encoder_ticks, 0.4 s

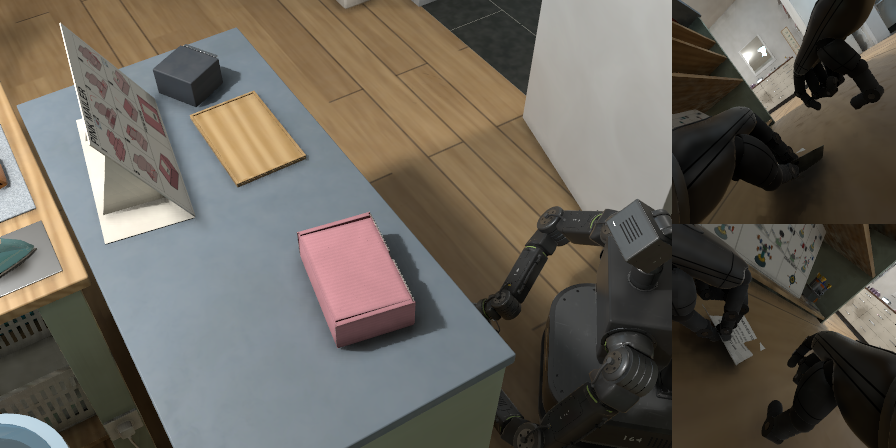R joints 34 42 -79 107 -10 -69 90, 477 -145 44, 24 -2 -97, 97 -10 24, 29, tips 13 11 91, 13 68 92, 5 37 63, -8 34 55, -18 33 50. L joints 33 22 -76 79 119 12 -67, 505 -62 36, 35 -49 -80, -64 50 -58, 0, tips 12 -28 104, 18 -37 104, 5 -36 103, -8 -36 47, -18 -35 43. Torso joints 22. Base. Camera 454 1265 2089, 17 -64 -75, -98 -21 -5
2440,2523,1147,3270,1930,1267,3074,29,13,11,91,13,68,92,5,37,63,-8,34,55,-18,33,50,2423,2302,1179,2942,3399,2185,1284,0,12,-28,104,18,-37,104,5,-36,103,-8,-36,47,-18,-35,43,22,0,0,2048

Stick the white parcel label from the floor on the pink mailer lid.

2440,2523,1147,3270,1930,1267,3074,28,13,11,91,12,68,92,5,37,63,-8,34,55,-18,33,50,2437,2310,1162,2954,3425,2196,1275,0,12,-37,101,18,-36,103,5,-33,102,-8,-36,47,-18,-35,44,22,0,0,2048
